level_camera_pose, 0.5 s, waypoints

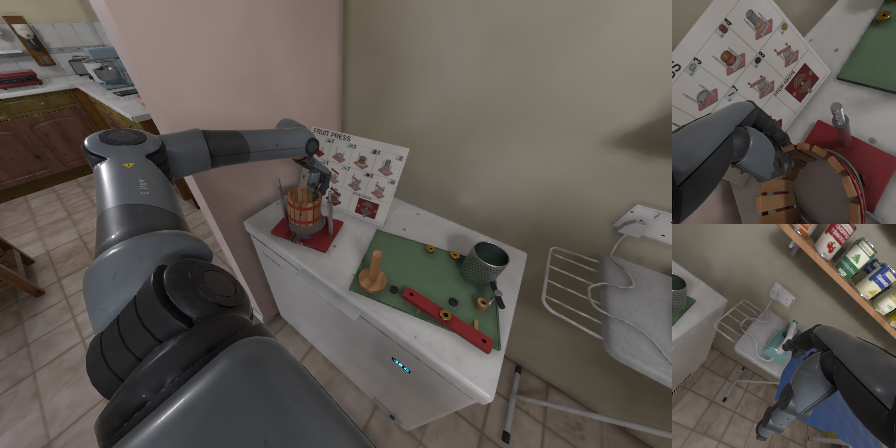R 586 228 -47, 0 100 0, 67 0 75, 96, tips 17 -13 122, 29 106 123, 6 107 125, -18 107 121. L -65 452 629, -17 97 -16, -73 -23 -64, 2, tips 17 -38 123, 24 -56 124, 6 -56 125, -13 -50 121. Base. Head 42 43. Camera 593, 0 69 73, 100 0 0
R646557238500600500567500575096t500500500i500500500m500500500r500500500 L484613407483597484427477436002t500500500i500500500m500500500r500500500 B500500500 E500500

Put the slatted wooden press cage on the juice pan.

L484614407486598487426481435000t506465481i498520490m500515492r500504498
